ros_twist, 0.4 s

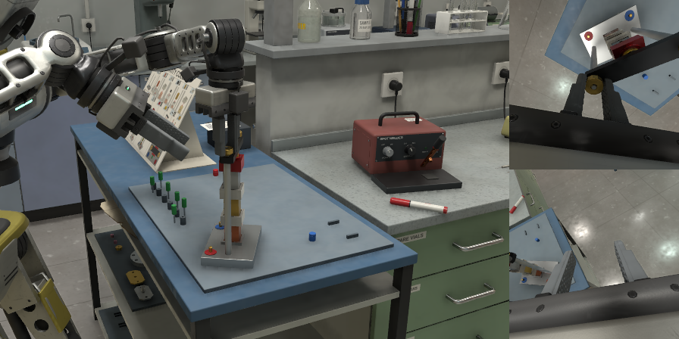R 459 -243 343, 77 14 -62, 18 -98 0, 55. L 499 4 260, 0 0 -100, 65 76 0, 23. Base. Camera 627 -1059 607, -6 94 -34, 100 7 0

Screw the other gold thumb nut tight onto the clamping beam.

right_twist: {linear: {x: 0.000, y: 0.000, z: 0.000}, angular: {x: 0.00, y: 0.00, z: 0.00}}
right_gripper: {position: 0.055}
left_twist: {linear: {x: 0.000, y: 0.001, z: 0.000}, angular: {x: 0.00, y: 0.01, z: -0.05}}
left_gripper: {position: 0.017}
cmd_vel: {linear: {x: 0.000, y: 0.000}, angular: {z: 0.000}}
